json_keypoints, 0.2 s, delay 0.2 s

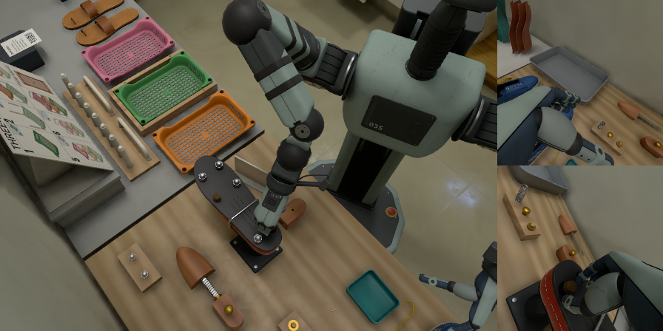R 452 -172 188, 1 -1 -100, 100 -8 1, 12, tips 13 22 104, 12 55 105, 5 37 62, -9 34 55. L 530 155 355, 24 -75 -61, -78 -53 33, 81, tips 13 10 103, 18 -89 104, 3 -89 105, -11 -90 102. Base. Camera 775 -75 1093, -43 -21 -88, -43 90 0
{"right": {"points": [451.3, -170.1, 308.4, 436.6, -170.6, 188.2, 468.2, -173.2, 188.6], "thumb": [12.6, 21.8, 104.2], "index": [12.5, 55.4, 105.0], "middle": [4.8, 36.8, 61.9], "ring": [-8.6, 34.1, 55.0]}, "left": {"points": [500.8, 245.1, 428.6, 490.5, 128.5, 371.7, 569.3, 181.4, 338.2], "thumb": [12.6, 10.3, 103.3], "index": [17.8, -89.0, 104.3], "middle": [3.4, -89.5, 105.3], "ring": [-10.6, -90.1, 102.1]}, "base": [0.0, 0.0, 0.000]}

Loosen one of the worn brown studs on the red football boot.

{"right": {"points": [451.0, -167.9, 309.6, 441.3, -164.1, 189.5, 463.6, -173.5, 189.8], "thumb": [12.6, 25.7, 104.2], "index": [13.7, 48.4, 105.3], "middle": [4.7, 36.9, 62.2], "ring": [-8.6, 34.0, 54.5]}, "left": {"points": [500.2, 247.0, 428.5, 490.0, 130.3, 371.9, 568.8, 183.0, 338.3]}, "base": [0.1, 0.1, 0.000]}
